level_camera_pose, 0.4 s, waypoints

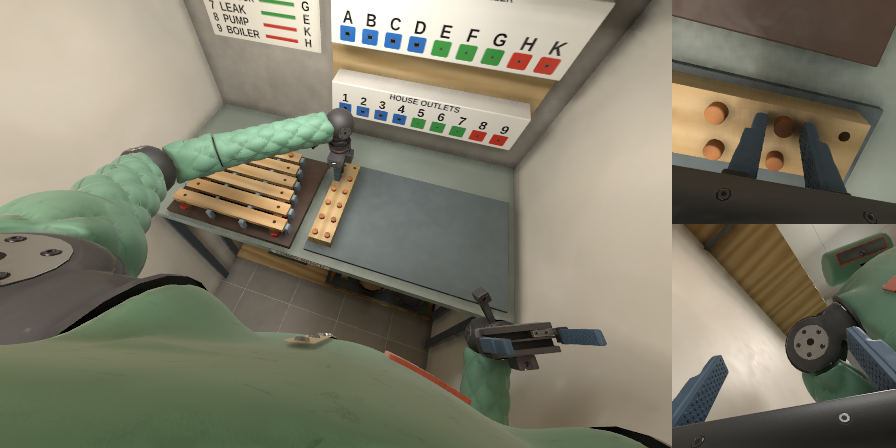R 301 411 56, -11 -98 -17, -99 12 -8, 110. L 11 716 647, 1 100 0, 32 0 95, 31. Base. Camera 1631, 0 85 52, 100 0 0
R575603264489402483401512492110 L503679412501600500532500595031 B500500500

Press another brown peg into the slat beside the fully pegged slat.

L503678412501600500532500595000
